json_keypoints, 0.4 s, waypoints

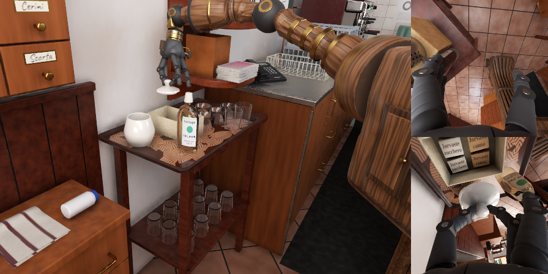R 524 -698 325, 18 31 -93, -63 76 13, 16, tips 0 -14 144, 23 83 143, 0 20 146, -23 80 144. L 435 370 294, 0 0 -100, 0 -100 0, 126, tips 0 76 145, 23 -74 147, 0 -74 147, -23 -74 147. Camera 629 377 603, -21 -88 -42, -98 21 6
{"right": {"points": [502.4, -736.0, 436.9, 535.5, -712.1, 322.7, 512.5, -684.5, 327.5], "thumb": [0.0, -13.5, 144.4], "index": [23.0, 83.0, 143.1], "middle": [0.0, 20.4, 146.4], "ring": [-23.0, 80.4, 144.1]}, "left": {"points": [435.5, 369.8, 414.1, 435.2, 296.6, 294.2, 435.5, 442.7, 294.0], "thumb": [0.0, 75.8, 144.9], "index": [23.0, -74.1, 146.5], "middle": [0.0, -74.1, 146.5], "ring": [-23.0, -74.1, 146.5]}}

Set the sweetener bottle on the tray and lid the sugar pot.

{"right": {"points": [556.9, -699.3, 421.1, 595.6, -682.1, 308.3, 589.8, -661.7, 311.5], "thumb": [0.0, 14.2, 127.3], "index": [23.0, 82.4, 143.4], "middle": [0.0, -24.7, 119.0], "ring": [-23.0, 77.8, 145.3]}, "left": {"points": [435.2, 369.8, 414.3, 434.9, 296.6, 294.4, 435.2, 442.7, 294.2]}}
